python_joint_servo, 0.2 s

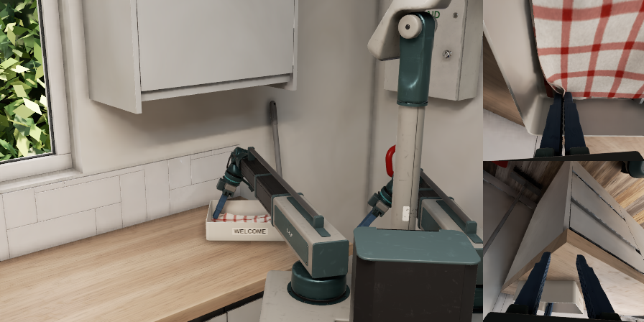R joints -7 72 83 33 -78 -75, 636 26 961, 14 55 -82, -98 21 -2, 40. L joints 20 190 195 -24 -85 83, 779 532 939, -5 41 -91, -98 -20 -4, 2. Torso joints 668. Camera -1239 206 1742, 95 11 -28, 11 -99 0
right.servo_j([-0.115, 0.072, 0.083, 0.574, -1.367, -1.306])
right.gripper.move(0.040)
left.servo_j([0.344, 0.190, 0.195, -0.413, -1.479, 1.456])
left.gripper.move(0.002)
torso.move(0.668)

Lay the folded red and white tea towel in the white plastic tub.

left.servo_j([0.356, 0.194, 0.200, -0.371, -1.499, 1.425])
left.gripper.move(0.000)
